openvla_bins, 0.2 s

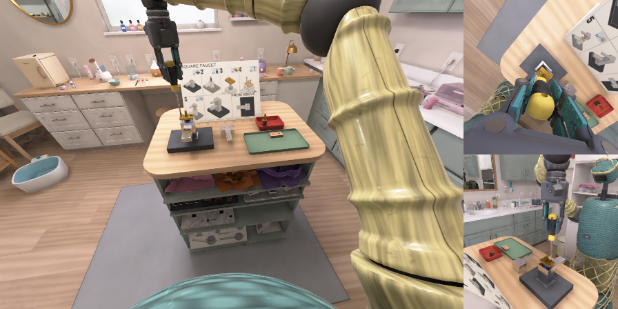R -213 -286 589, 1 76 65, 81 -39 44, 30. Base. Camera 463, -2 -76 -65

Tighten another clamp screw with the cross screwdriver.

128 128 128 131 192 183 48 128 128 128
